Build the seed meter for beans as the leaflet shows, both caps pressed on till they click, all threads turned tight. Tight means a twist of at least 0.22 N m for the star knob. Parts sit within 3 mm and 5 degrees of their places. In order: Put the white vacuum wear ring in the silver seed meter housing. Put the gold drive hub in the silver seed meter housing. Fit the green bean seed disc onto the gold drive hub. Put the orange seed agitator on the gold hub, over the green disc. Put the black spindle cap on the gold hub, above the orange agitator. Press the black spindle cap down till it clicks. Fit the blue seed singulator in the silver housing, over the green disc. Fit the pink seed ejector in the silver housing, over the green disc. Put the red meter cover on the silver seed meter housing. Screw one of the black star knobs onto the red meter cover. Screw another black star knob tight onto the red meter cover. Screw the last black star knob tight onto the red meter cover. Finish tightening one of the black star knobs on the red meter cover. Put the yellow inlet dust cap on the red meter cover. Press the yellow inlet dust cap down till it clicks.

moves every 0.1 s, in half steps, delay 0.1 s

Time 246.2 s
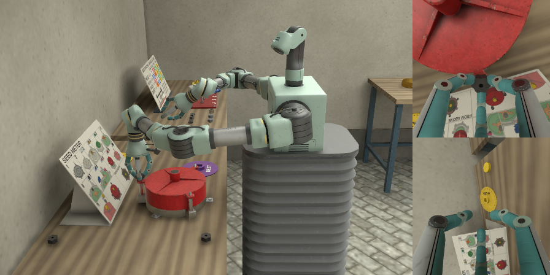C522 R448657710422558525532571437038t500473647i523514646m477513646e535627752 L430687613500600500493500400024t500520645i517489645m483490645e480633562

L504494498498656499500i467521473m535519472
L504494498500656500500
L504494498500656500500
L504494498500656500500
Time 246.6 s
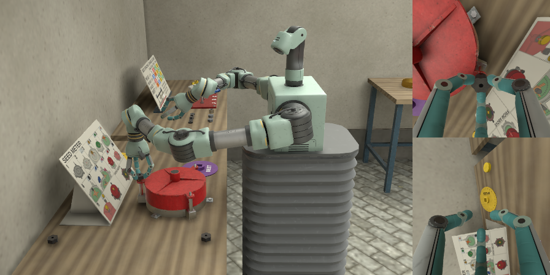C522 R448657710422558525532571437038t500473647i523514646m477513646e535627752 L430687613500600500423500436024t500520645i517489645m483490645e480637564

L504494498499656502500
L505494496500656500500
L505494496500658500500
L505494496500658500500
